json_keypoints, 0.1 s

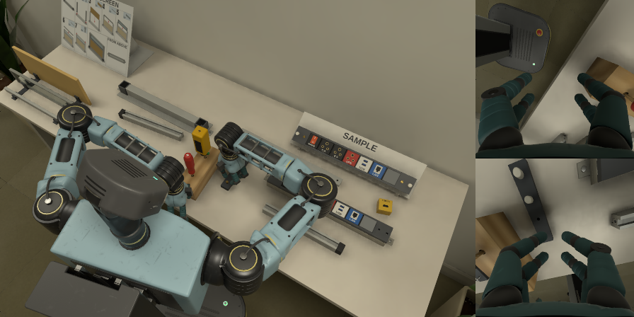R 440 -81 809, 0 -1 -100, -51 -86 0, 20, tips 19 -18 131, 19 18 131, -19 18 131, -19 -18 131. L 278 42 809, 0 0 -100, 96 27 0, 66, tips 19 41 131, 19 -41 131, -19 -41 131, -19 41 131. Base. Camera -153 -324 1902, 51 19 -84, 30 -95 -3
{"right": {"points": [439.5, -80.0, 929.0, 450.0, -63.5, 808.9, 429.6, -98.0, 809.1], "thumb": [18.6, -18.4, 131.3], "index": [18.6, 17.8, 131.3], "middle": [-18.6, 18.0, 131.0], "ring": [-18.6, -18.1, 131.2]}, "left": {"points": [278.5, 42.4, 929.1, 319.8, 53.6, 809.0, 236.5, 30.2, 809.3], "thumb": [18.6, 41.3, 131.4], "index": [18.6, -41.4, 131.1], "middle": [-18.6, -41.5, 131.1], "ring": [-18.6, 41.2, 131.1]}, "base": [0.0, 0.0, 0.000]}

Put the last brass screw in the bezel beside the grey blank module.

{"right": {"points": [425.5, -51.9, 917.5, 430.4, -32.6, 797.5, 419.6, -71.3, 797.5], "thumb": [18.6, -18.5, 131.3], "index": [18.6, 18.0, 131.2], "middle": [-18.6, 18.1, 130.9], "ring": [-18.6, -18.2, 131.2]}, "left": {"points": [278.5, 42.7, 929.1, 319.7, 53.7, 808.9, 236.5, 30.3, 809.3], "index": [18.6, -41.1, 131.1], "middle": [-18.6, -41.2, 131.1]}, "base": [-0.1, -0.1, 0.000]}
